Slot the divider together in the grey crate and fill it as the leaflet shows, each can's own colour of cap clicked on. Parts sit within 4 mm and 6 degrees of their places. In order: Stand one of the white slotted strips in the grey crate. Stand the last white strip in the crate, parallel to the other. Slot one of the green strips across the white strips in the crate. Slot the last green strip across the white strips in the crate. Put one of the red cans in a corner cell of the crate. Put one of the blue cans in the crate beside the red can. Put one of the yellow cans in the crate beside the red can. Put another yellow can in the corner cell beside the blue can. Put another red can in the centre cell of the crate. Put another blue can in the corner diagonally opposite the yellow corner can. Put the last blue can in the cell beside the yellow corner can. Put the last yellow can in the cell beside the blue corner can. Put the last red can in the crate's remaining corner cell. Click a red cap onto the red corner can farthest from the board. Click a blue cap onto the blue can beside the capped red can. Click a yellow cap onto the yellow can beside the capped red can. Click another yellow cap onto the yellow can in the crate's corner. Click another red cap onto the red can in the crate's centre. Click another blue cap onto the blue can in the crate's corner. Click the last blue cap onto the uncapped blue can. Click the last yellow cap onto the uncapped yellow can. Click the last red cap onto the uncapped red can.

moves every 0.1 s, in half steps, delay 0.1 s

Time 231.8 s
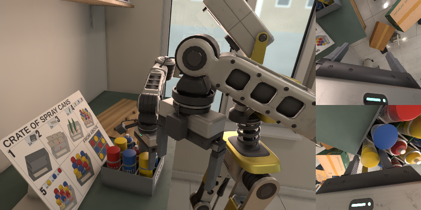C522 R500618396501600500450500587056e512551466 L520570332500600500568500427110e585542315

hold
hold
R500488500
R500470503500500500507
R497448519
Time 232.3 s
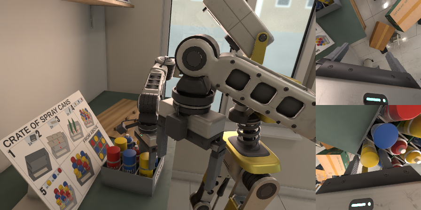C522 R500616396501600500450500587060e511549467 L520571332500600500568500427110e585542315

R496440541
R492466570
R489500591
R487518600e479492596
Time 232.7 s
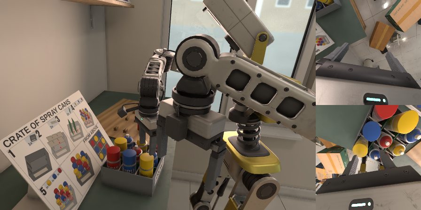C522 R499607407500600500450500587063e507544482 L520571332500600500568500427110e585542315

R490522600
R491522598
R488522599
R487522600
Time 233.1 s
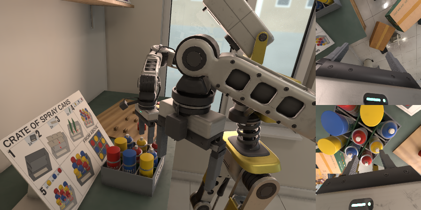C522 R497612430500600500450500587063e506544503 L520571332500600500568500427110e585542315

R488524599500500500500
R489522597
R488522599
R488522599
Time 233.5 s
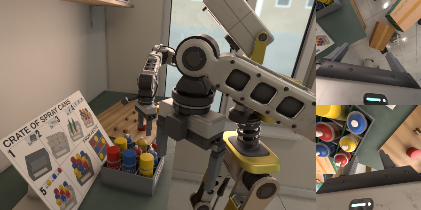C522 R495616449500600499450501587063e508545518 L520571332500600500568500427110e585542315

R488522599e535506581
R488522599e541502578
R488522599
R488524599
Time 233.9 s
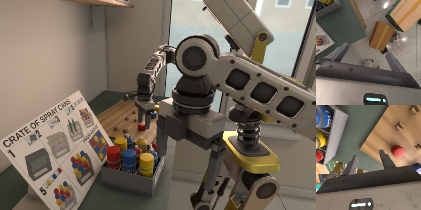C522 R492621473500600499450501587063e519548541 L520571332500600500568500427110e585542315

R489526597
R490528587
R491528574
R493524550
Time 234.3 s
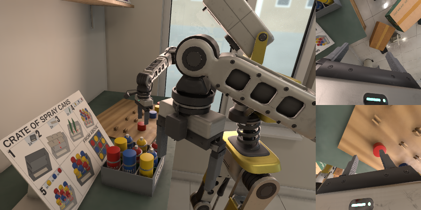C522 R490626492500600499450501587063e527551550 L520571332500600500568500427110e585542315

R498520527
R499512510
hold
R500500500
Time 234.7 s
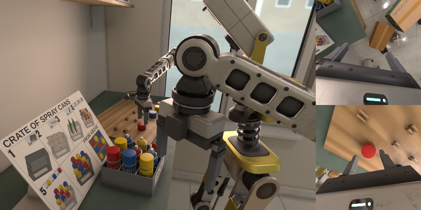C522 R489631499500600499450501587063e530552554 L520571332500600500568500427110e585542315

hold
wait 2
R497510500
R496522499
R496536499502500501500
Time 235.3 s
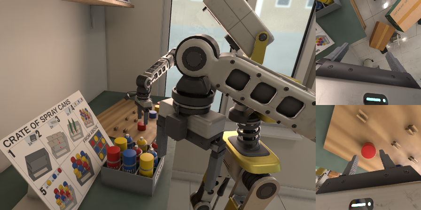C522 R489632499500600500450501587063e530553554 L520571332500600500568500427110e585542315

R497544500e488510489
R500536500e491504492
R500522500
R500510500
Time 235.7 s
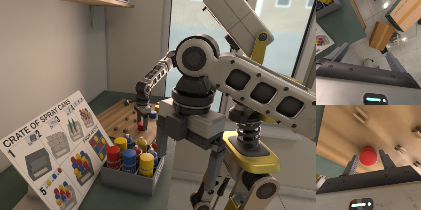C522 R488640499500600500450500587063e528555551 L520571332500600500568500427110e585542315

hold
hold
R500500500500500500468
hold
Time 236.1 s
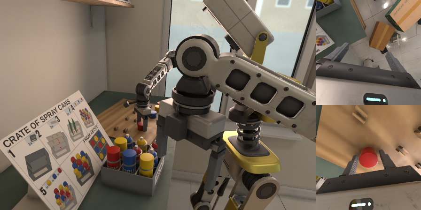C522 R488641499500600500450500587060e527555551 L520571332500600500568500427110e585542315

hold
hold
hold
hold
R500482500500500500490
